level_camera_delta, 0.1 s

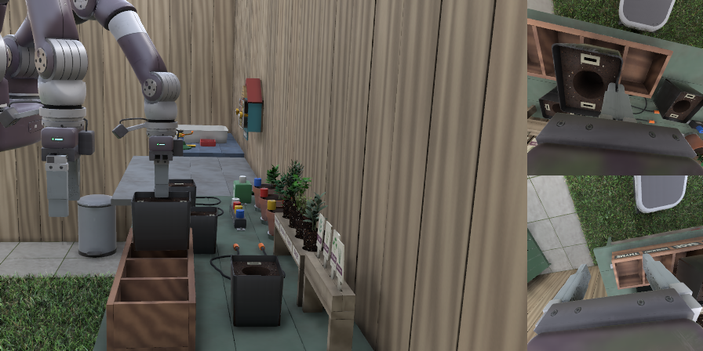R -313 232 923, -1 100 1, -14 -1 99, 94. L -211 283 1241, 2 100 -4, -14 4 99, 3. Base. Camera 495, 1 19 98, 100 -4 0

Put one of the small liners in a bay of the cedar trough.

R500500500500500500500 L492512502499500499501 B500500500
